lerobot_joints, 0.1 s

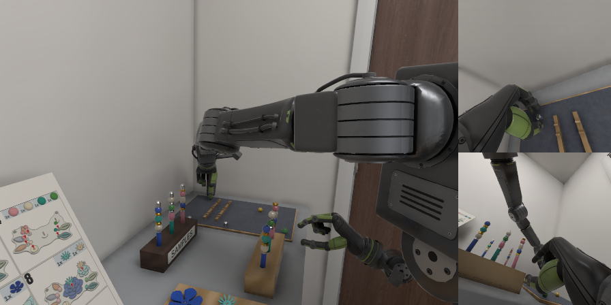R joints 9 21 -67 97 29 31 -3, 316 137 60, 41 87 -26, 27 16 95, 15, tips 15 26 125, 15 68 125, 7 43 74, -10 40 66, -22 39 60. L joints 81 28 -106 35 107 -35 -8, 703 312 30, -1 1 -100, -98 19 1, 20, tips 15 -29 124, 24 -64 125, 6 -64 125, -10 -40 67, -22 -39 60. Torso joints 474. Base. Camera -271 478 404, 95 -23 -21, -22 -97 3
{"right_j1.pos": 8.8, "right_j2.pos": 20.9, "right_j3.pos": -67.3, "right_j4.pos": 97.0, "right_j5.pos": 29.4, "right_j6.pos": 31.0, "right_j7.pos": -3.5, "right_grip.pos": 15, "right_thumb_x.pos": 14.6, "right_thumb_y.pos": 25.8, "right_thumb_z.pos": 124.7, "right_index_x.pos": 15.2, "right_index_y.pos": 67.7, "right_index_z.pos": 125.5, "right_middle_x.pos": 6.6, "right_middle_y.pos": 43.4, "right_middle_z.pos": 74.0, "right_ring_x.pos": -10.0, "right_ring_y.pos": 39.8, "right_ring_z.pos": 65.9, "right_little_x.pos": -21.5, "right_little_y.pos": 39.3, "right_little_z.pos": 59.6, "left_j1.pos": 80.6, "left_j2.pos": 28.4, "left_j3.pos": -106.3, "left_j4.pos": 35.2, "left_j5.pos": 107.1, "left_j6.pos": -35.0, "left_j7.pos": -8.0, "left_grip.pos": 20, "left_thumb_x.pos": 15.3, "left_thumb_y.pos": -29.5, "left_thumb_z.pos": 124.1, "left_index_x.pos": 23.9, "left_index_y.pos": -64.5, "left_index_z.pos": 125.2, "left_middle_x.pos": 6.0, "left_middle_y.pos": -63.8, "left_middle_z.pos": 125.2, "left_ring_x.pos": -10.1, "left_ring_y.pos": -40.3, "left_ring_z.pos": 66.6, "left_little_x.pos": -21.6, "left_little_y.pos": -38.8, "left_little_z.pos": 59.5, "t1.pos": 473.5, "forward.pos": 0.0, "left.pos": 0.0, "turn_left.pos": 0.0}

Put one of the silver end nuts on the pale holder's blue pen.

{"right_j1.pos": 8.8, "right_j2.pos": 20.9, "right_j3.pos": -67.3, "right_j4.pos": 97.0, "right_j5.pos": 29.4, "right_j6.pos": 31.1, "right_j7.pos": -3.5, "right_grip.pos": 15, "right_thumb_x.pos": 14.7, "right_thumb_y.pos": 25.7, "right_thumb_z.pos": 124.7, "right_index_x.pos": 15.1, "right_index_y.pos": 68.5, "right_index_z.pos": 126.0, "right_middle_x.pos": 6.6, "right_middle_y.pos": 43.3, "right_middle_z.pos": 74.0, "right_ring_x.pos": -10.0, "right_ring_y.pos": 39.8, "right_ring_z.pos": 66.0, "right_little_x.pos": -21.3, "right_little_y.pos": 39.3, "right_little_z.pos": 59.7, "left_j1.pos": 79.6, "left_j2.pos": 28.0, "left_j3.pos": -105.8, "left_j4.pos": 34.2, "left_j5.pos": 107.2, "left_j6.pos": -34.5, "left_j7.pos": -8.8, "left_grip.pos": 21, "left_thumb_x.pos": 15.1, "left_thumb_y.pos": -29.1, "left_thumb_z.pos": 123.9, "left_index_x.pos": 23.8, "left_index_y.pos": -64.8, "left_index_z.pos": 124.9, "left_middle_x.pos": 6.1, "left_middle_y.pos": -64.4, "left_middle_z.pos": 125.2, "left_ring_x.pos": -10.2, "left_ring_y.pos": -40.5, "left_ring_z.pos": 66.3, "left_little_x.pos": -21.4, "left_little_y.pos": -38.8, "left_little_z.pos": 59.5, "t1.pos": 473.6, "forward.pos": 0.0, "left.pos": 0.0, "turn_left.pos": 0.0}
